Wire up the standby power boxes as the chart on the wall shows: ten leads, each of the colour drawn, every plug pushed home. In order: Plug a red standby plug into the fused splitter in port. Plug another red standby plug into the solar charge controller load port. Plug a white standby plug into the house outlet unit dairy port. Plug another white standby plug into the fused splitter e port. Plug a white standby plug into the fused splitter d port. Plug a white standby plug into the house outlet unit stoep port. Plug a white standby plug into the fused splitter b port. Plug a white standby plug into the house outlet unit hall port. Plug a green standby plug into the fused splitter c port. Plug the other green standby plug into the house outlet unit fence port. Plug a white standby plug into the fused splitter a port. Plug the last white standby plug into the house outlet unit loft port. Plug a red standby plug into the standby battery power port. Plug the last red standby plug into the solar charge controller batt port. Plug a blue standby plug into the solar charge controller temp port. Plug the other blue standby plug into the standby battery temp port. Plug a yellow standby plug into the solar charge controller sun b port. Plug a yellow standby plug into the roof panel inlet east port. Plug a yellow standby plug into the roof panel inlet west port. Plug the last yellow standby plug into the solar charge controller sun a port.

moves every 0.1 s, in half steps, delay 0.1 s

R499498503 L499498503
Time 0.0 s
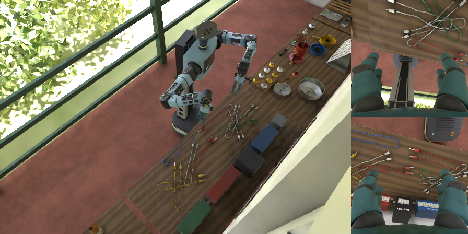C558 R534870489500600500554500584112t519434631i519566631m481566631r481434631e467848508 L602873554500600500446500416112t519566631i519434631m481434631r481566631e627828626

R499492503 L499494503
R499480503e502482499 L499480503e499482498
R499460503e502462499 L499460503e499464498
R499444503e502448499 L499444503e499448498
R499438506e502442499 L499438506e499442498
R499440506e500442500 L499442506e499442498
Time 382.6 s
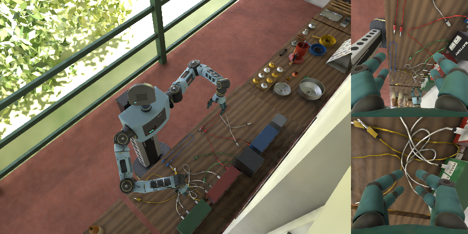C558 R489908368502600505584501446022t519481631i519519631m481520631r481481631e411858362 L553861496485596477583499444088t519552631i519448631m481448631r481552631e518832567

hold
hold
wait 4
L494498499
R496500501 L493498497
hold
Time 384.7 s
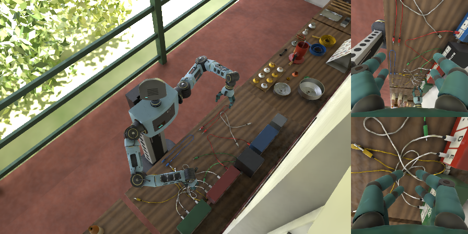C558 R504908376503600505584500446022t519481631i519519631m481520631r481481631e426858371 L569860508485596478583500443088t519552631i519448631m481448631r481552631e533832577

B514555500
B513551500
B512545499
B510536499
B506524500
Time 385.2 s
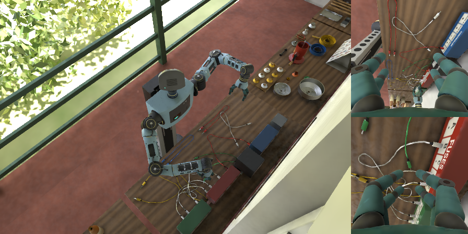C558 R531908393502600504584500446022t519481631i519519631m481520631r481481631e451858386 L596860524485596478582500443088t519552631i519448631m481448631r481552631e558833592

B503512500
hold
hold
hold
hold
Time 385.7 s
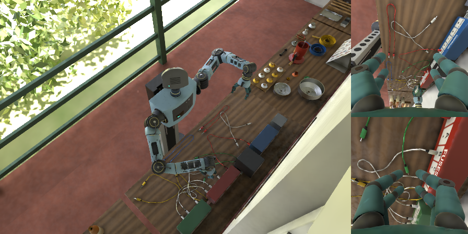C558 R534908395503600505584500446022t519481631i519519631m481520631r481481631e456858389 L599859526485596478582500443088t519552631i519448631m481448631r481552631e564833595

hold
hold
hold
L494498499
hold
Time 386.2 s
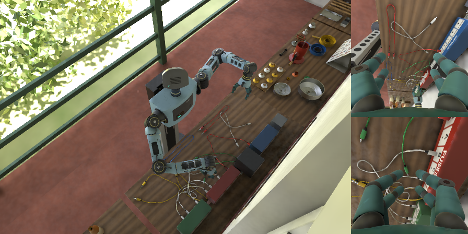C558 R535908395502600504584500446022t519481631i519519631m481520631r481481631e457858389 L600860526485596478582500443088t519552631i519448631m481448631r481552631e564833595

hold
hold
R495518503500496500500
R493540507500488500500
R489570512500474500500
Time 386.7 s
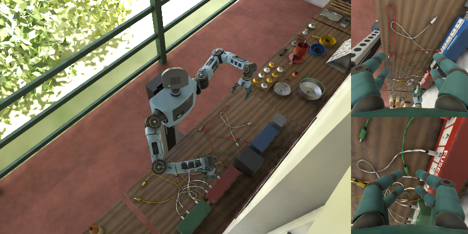C558 R535910395502600505585500447022t519481631i519519631m481520631r481481631e457858389 L600860526485596478582500443088t519552631i519448631m481448631r481552631e564833595

R486588514499462498500
R485594517499460498500
R486586514499466498500
R489568512
R491548508
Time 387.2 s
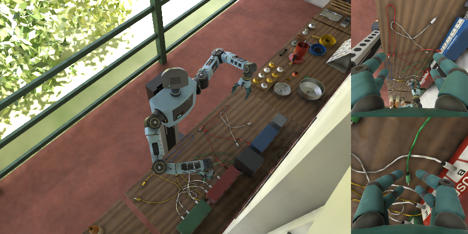C558 R532927398501600505595500468022t519481631i519519631m481520631r481481631e456864392 L600860526485596478582500443088t519552631i519448631m481448631r481552631e564833595

R493528504
hold
hold
hold
hold
R495508496
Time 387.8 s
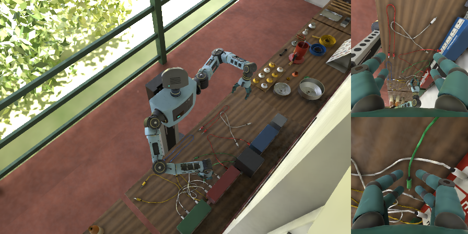C558 R532932399502600505596500470022t519481631i519519631m481520631r481481631e455866393 L600860526485596478582500443088t519552631i519448631m481448631r481552631e564833595

R494518492
R495530489502502499500
R495536489502504499500
R496534493
R495530496
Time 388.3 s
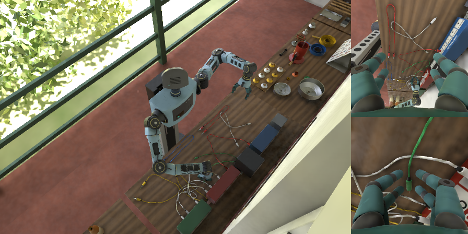C558 R531937397502600505595500469022t519481631i519519631m481520631r481481631e455867393 L600860526485596478582500443088t519552631i519448631m481448631r481552631e564833595

R497522499
R497516499
hold
hold
hold
hold
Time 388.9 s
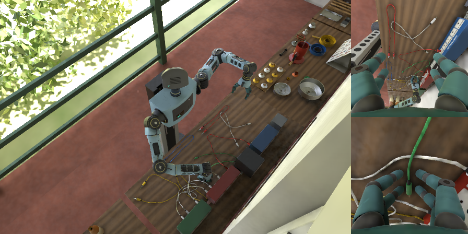C558 R531940397502600505595500469022t519481631i519519631m481519631r481481631e455868394 L600860526485596478582500443088t519552631i519448631m481448631r481552631e564832595

Rt500505500i500495500m500495500r500504500
hold
Rt500505500i500495500
R496502501t500505500i500495500m500495500r500504500
Rt500505500i500495500m500495500r500504500
Rt500505500i500495500m500495500r500504500
